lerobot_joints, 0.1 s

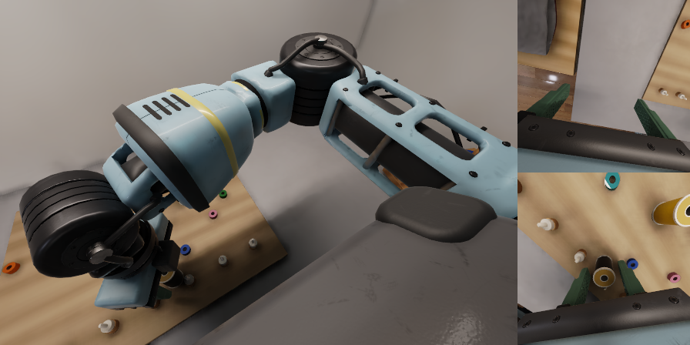R joints 129 4 -95 110 -86 83 -138, 356 59 48, 0 0 -100, 89 -45 0, 48. L joints 63 110 -19 115 -69 94 -163, 352 507 181, 0 0 -100, 0 -100 0, 110. Torso joints 323. Base. Head -30 50. Camera 207 -38 419, 56 -32 -77, -50 -87 0
{"right_j1.pos": 128.9, "right_j2.pos": 3.6, "right_j3.pos": -95.2, "right_j4.pos": 109.9, "right_j5.pos": -85.7, "right_j6.pos": 83.4, "right_j7.pos": -137.6, "right_grip.pos": 44, "left_j1.pos": 62.7, "left_j2.pos": 109.8, "left_j3.pos": -19.4, "left_j4.pos": 114.6, "left_j5.pos": -69.4, "left_j6.pos": 93.6, "left_j7.pos": -163.2, "left_grip.pos": 100, "t1.pos": 323.0, "forward.pos": 0.0, "left.pos": 0.0, "turn_left.pos": 0.0, "pan.pos": -30.0, "tilt.pos": 50.1}

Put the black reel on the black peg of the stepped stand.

{"right_j1.pos": 128.9, "right_j2.pos": 3.6, "right_j3.pos": -95.2, "right_j4.pos": 109.9, "right_j5.pos": -85.7, "right_j6.pos": 83.4, "right_j7.pos": -137.9, "right_grip.pos": 7, "left_j1.pos": 62.7, "left_j2.pos": 109.8, "left_j3.pos": -19.4, "left_j4.pos": 114.6, "left_j5.pos": -69.4, "left_j6.pos": 93.6, "left_j7.pos": -163.2, "left_grip.pos": 100, "t1.pos": 323.0, "forward.pos": -0.1, "left.pos": 0.0, "turn_left.pos": 0.0, "pan.pos": -29.9, "tilt.pos": 50.1}
